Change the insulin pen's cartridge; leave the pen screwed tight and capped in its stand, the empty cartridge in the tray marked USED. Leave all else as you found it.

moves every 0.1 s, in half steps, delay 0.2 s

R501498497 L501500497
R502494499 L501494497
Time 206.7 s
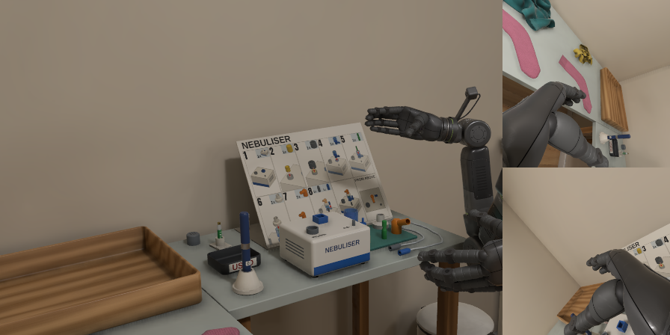C514 R582568606421501438441471575096t515488623i521606624m504606625r487607622l472604602e644653606 L572585462445505584577463552096t515512623i521394624m504394625r487393622l472396602e648641407

R502482499e512486501 L502482499e500488509
R504468498e519470502 L502466499e504476518
R504456500501500502500e521458501 L504454500499500503500e510462520
R504446498e516450510 L504446498e504456518
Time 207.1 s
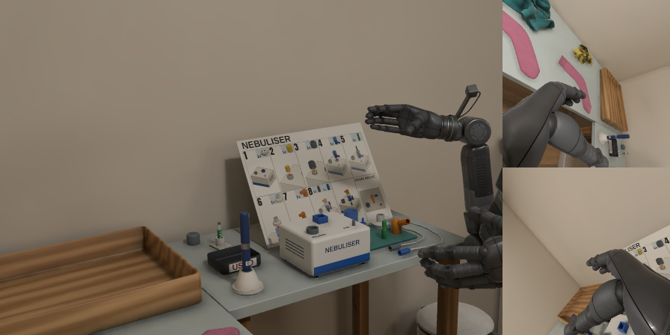C514 R582565606421501438441471575096t515488623i521606624m504606625r487607622l472604602e645652607 L572582462445505584577463552096t515512623i521394624m504394625r487393622l472396602e648640407

R501444497e513446514 L501444497e501452515
R498448496e511450508 L499450498e504452513
R499454498e510454502 L499456498e509456513
R499456498e508456498 L498458496e511458513
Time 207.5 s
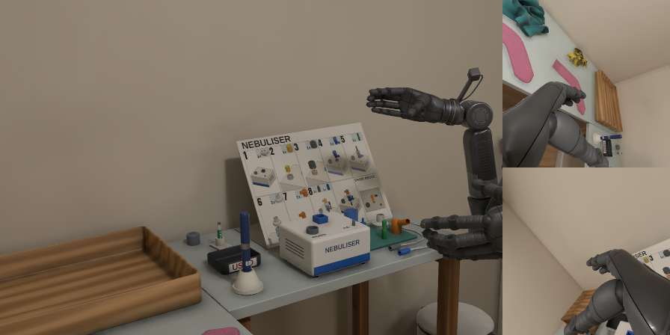C514 R583555607421500438441470575096t515488623i521606624m504606625r487607622l472604602e648642609 L573571462445505584577465553096t515512623i521394624m504394625r487393622l472396602e648631411

R498452496e508454503 L498454496e508454512
R498452496e508454503 L498456496e508456512
R498456496e507456501 L498458496e508458512
R498456496e505456502 L498458496502500499500e505458511
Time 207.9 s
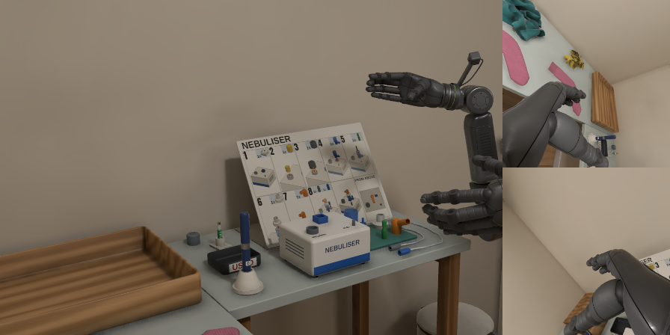C514 R583546607421500438441470575096t515488623i521606624m504606625r487607622l472604602e650632609 L573562462445505584577465553096t515512623i521394624m504394625r487393622l472396602e650621413

R498458496e506458499 L499460498e505458511
R498458496e504456500 L499460498e505460511
R498458496499500498500e506458499 L498462496e505460511
R498462496e509458496 L497464495e506462513
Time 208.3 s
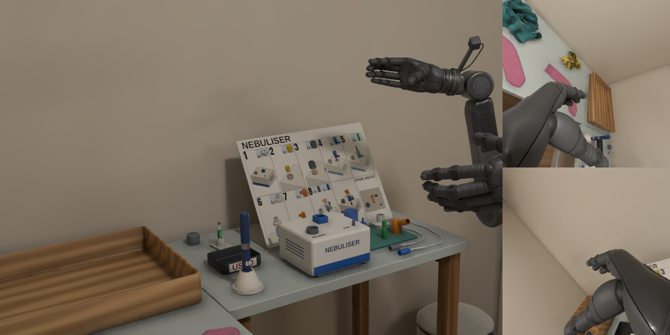C514 R583536606421500438441470575096t515488623i521606624m504606625r487607622l472604602e651621610 L573553462445504584577464552096t515512623i521394624m504394625r487393622l472396602e652611416

R498470496e513466487 L497474495e512468516
R498484496e510482488 L498486496e507484514
Re504494496 Le500496509
hold
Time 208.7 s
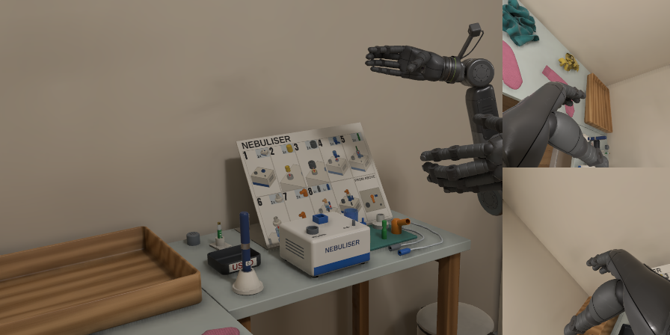C514 R582531607421500438441471575096t515488623i521606624m504606625r487607622l472604602e653615609 L572547462445505584577464552096t515512623i521394624m504394625r487393622l472396602e653606418

R498496496 L499498498
hold
hold
L500498496499500498500 B501500499
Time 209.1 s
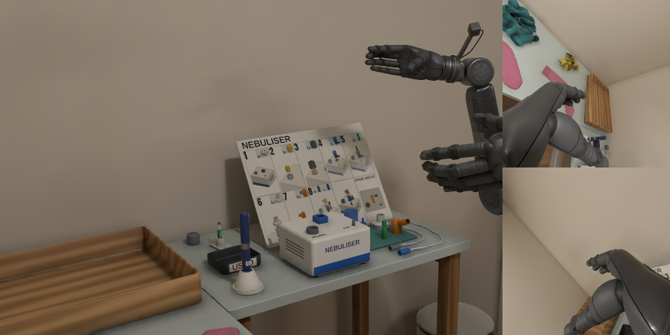C514 R582531606421500438441471575096t515488623i521606624m504606625r487607622l472604602e654614608 L572548462445504584577464552096t515512623i521394624m504394625r487393622l472396602e653605419

B506501492
L498500496 B515502481
B524502469
R489498492502500499500 L490504494502500499500 B533502458
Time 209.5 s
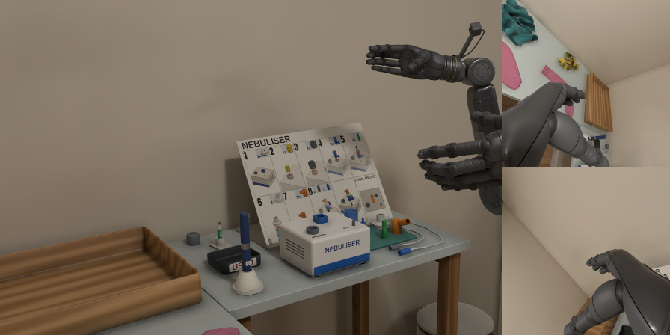C514 R583530608420500439442471576096t515488623i521606624m504606625r487607622l472604602e653614608 L571547463447505584578464551096t515512623i521394624m504394625r487393622l472396602e651605419

R491500496 B542503447
B548503440
B553503432
B557503427
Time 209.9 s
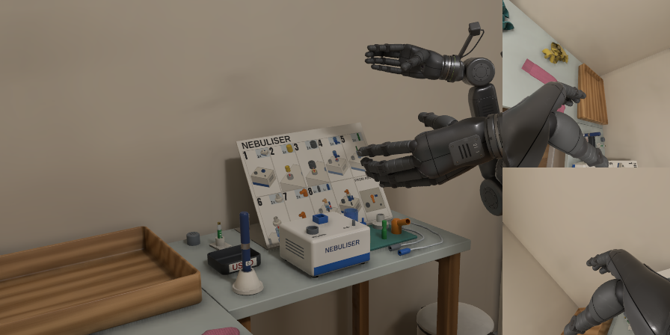C514 R582531615412501453455471584096t515488623i521606624m504606625r487607622l472604602e652614604 L546548474461505592585463538096t515512623i521394624m504394625r487393622l472396602e618605418

B558503425
B559502424
B559502424
B558503426
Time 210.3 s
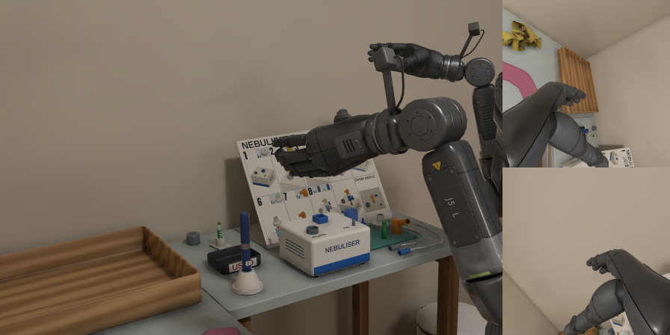C514 R583530625403501474475471592096t515488623i521606624m504606625r487607622l472604602e650614599 L517548496483505598591463518096t515512623i521394624m504394625r487393622l472396602e575605425

B554503432
B550503436
B543502444
B535502455
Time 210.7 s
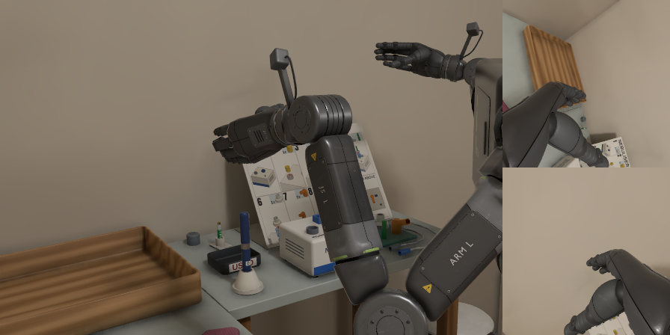C514 R587531635400501496496471596096t515488623i521606624m504606625r487607622l472604602e647614595 L495548523504505600593463498096t515512623i521394624m504394625r487393622l472396602e536605441

B528502465
B519502475
B509501487
hold
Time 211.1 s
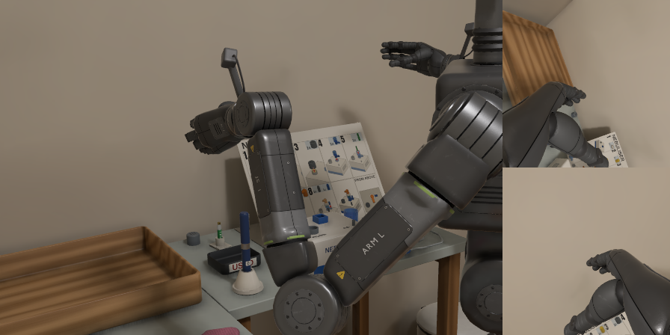C514 R590531640400501506506471595096t515488623i521606624m504606625r487607622l472604602e645614593 L486548539515505599592463488096t515512623i521394624m504394625r487393622l472396602e520605451

hold
hold
hold
L494500500
